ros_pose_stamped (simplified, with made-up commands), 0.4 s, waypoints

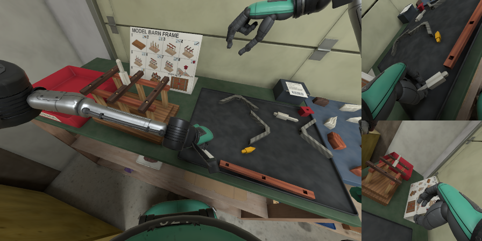R 537 -220 302, 18 29 -94, 47 81 34, 27, tips 15 26 125, 23 67 125, 6 68 125, -10 40 66, -21 39 60. L 333 -105 21, 0 0 -100, -58 81 0, 5, tips 15 -38 125, 22 -58 127, 3 -58 126, -10 -40 67, -22 -39 59. Base. Camera 134 -7 451, 62 -6 -78, -9 -100 1
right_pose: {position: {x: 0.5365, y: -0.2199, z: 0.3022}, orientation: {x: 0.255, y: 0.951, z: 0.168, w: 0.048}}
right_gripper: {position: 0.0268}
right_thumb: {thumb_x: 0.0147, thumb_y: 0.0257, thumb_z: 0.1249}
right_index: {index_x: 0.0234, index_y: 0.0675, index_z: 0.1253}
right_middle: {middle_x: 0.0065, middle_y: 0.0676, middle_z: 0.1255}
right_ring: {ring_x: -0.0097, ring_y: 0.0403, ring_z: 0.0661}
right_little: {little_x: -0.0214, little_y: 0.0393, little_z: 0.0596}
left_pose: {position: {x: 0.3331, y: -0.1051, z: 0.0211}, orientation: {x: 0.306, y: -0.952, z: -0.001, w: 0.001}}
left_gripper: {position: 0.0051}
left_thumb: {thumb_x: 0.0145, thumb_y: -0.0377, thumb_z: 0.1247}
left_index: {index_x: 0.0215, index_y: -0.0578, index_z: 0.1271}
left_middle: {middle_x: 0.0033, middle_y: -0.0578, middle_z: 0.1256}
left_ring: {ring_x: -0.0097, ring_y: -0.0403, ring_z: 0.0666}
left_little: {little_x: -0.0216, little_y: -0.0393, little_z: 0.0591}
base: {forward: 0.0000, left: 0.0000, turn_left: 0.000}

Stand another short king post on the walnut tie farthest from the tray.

right_thumb: {thumb_x: 0.0147, thumb_y: 0.0257, thumb_z: 0.1251}
right_index: {index_x: 0.0234, index_y: 0.0672, index_z: 0.1258}
right_middle: {middle_x: 0.0065, middle_y: 0.0675, middle_z: 0.1255}
right_ring: {ring_x: -0.0098, ring_y: 0.0404, ring_z: 0.0660}
right_little: {little_x: -0.0212, little_y: 0.0393, little_z: 0.0597}
left_pose: {position: {x: 0.3330, y: -0.1051, z: 0.0600}, orientation: {x: 0.306, y: -0.952, z: -0.001, w: 0.001}}
left_gripper: {position: 0.0000}
left_thumb: {thumb_x: 0.0145, thumb_y: -0.0525, thumb_z: 0.1197}
left_index: {index_x: 0.0209, index_y: -0.0499, index_z: 0.1246}
left_middle: {middle_x: 0.0038, middle_y: -0.0519, middle_z: 0.1229}
left_ring: {ring_x: -0.0097, ring_y: -0.0404, ring_z: 0.0667}
left_little: {little_x: -0.0214, little_y: -0.0393, little_z: 0.0591}
base: {forward: -0.0001, left: -0.0001, turn_left: 0.000}
